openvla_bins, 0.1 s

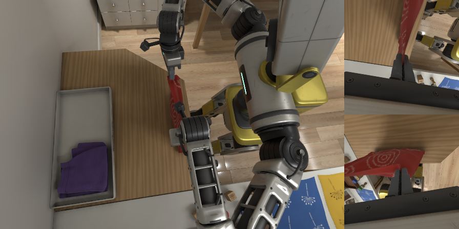R -3 -151 717, 3 58 81, -23 -79 57, 3. L 45 87 642, -4 25 97, 99 -12 7, 2. Base. Camera 1688, 8 -32 -94

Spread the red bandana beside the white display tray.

122 130 132 127 128 128 0 122 130 132 129 129 127 0 128 128 128
